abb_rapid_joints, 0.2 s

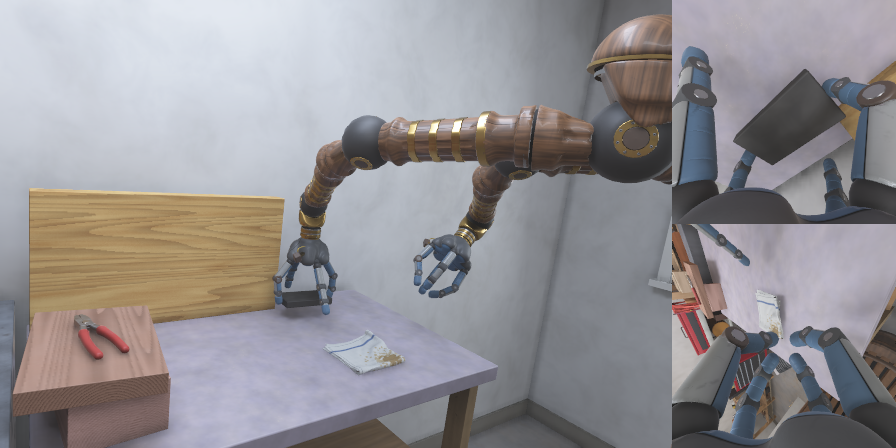R joints -58 89 118 106 -54 -103 80, 609 71 1034, -5 73 -68, -70 -51 -49, 30, tips 0 -25 179, 25 0 179, 0 25 179, -25 0 179. L joints 28 88 -122 55 -72 62 110, 858 311 944, 0 -1 -100, 6 100 -1, 143, tips 0 82 179, 129 0 171, 0 -81 179, -116 0 177. Torso joints 469. Camera -236 1004 1385, 80 -57 -16, -56 -82 11
T_ROB_R: MoveAbsJ [-57.8,89.0,117.9,105.6,-54.5,-103.2,79.9], vmax, fine, tool0;
T_ROB_R: g_MoveTo 29.7;
T_ROB_R: Set_thumb [0.0,-24.7,179.0];
T_ROB_R: Set_index [25.0,0.1,179.0];
T_ROB_R: Set_middle [0.2,24.6,178.7];
T_ROB_R: Set_ring [-24.6,0.1,178.8];
T_ROB_L: MoveAbsJ [28.3,87.9,-121.9,54.9,-71.8,62.2,109.6], vmax, fine, tool0;
T_ROB_L: g_MoveTo 143.3;
T_ROB_L: Set_thumb [0.0,81.7,179.1];
T_ROB_L: Set_index [128.8,0.0,171.3];
T_ROB_L: Set_middle [0.0,-81.1,179.3];
T_ROB_L: Set_ring [-116.0,0.0,176.9];
Set_torso [469.1];

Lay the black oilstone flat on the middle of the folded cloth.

T_ROB_R: g_MoveTo 29.4;
T_ROB_R: Set_index [25.1,0.1,179.0];
T_ROB_R: Set_middle [0.2,24.3,178.8];
T_ROB_R: Set_ring [-24.7,0.1,178.7];
T_ROB_L: MoveAbsJ [33.7,91.6,-122.2,67.6,-73.9,60.6,104.9], vmax, fine, tool0;
T_ROB_L: g_MoveTo 128.1;
T_ROB_L: Set_thumb [0.0,46.2,174.2];
T_ROB_L: Set_index [129.0,0.0,170.4];
T_ROB_L: Set_middle [0.1,-29.6,168.3];
T_ROB_L: Set_ring [-116.5,0.0,176.3];
